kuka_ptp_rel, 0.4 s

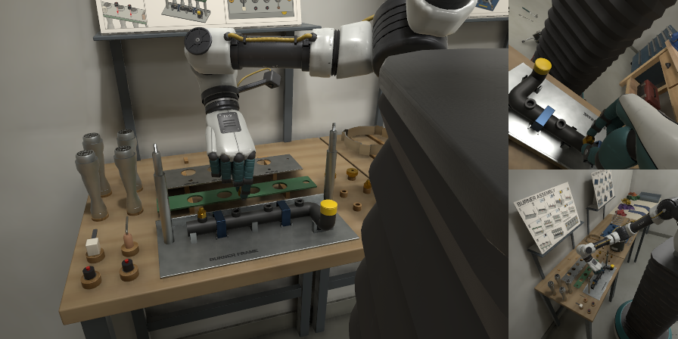R joints 4 42 86 75 -106 -111, 299 -402 78, 0 0 -100, -40 92 0, 2, tips 15 35 124, 16 59 125, 6 45 62, -10 42 56, -22 41 51. Torso joints 462. Base. Camera 191 156 393, 13 -89 -44, -99 -14 -2

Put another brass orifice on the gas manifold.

PTP_REL {A1 0.88, A2 -2.07, A3 0.04, A4 -1.86, A5 -0.57, A6 0.78}
GRIP(0.0)
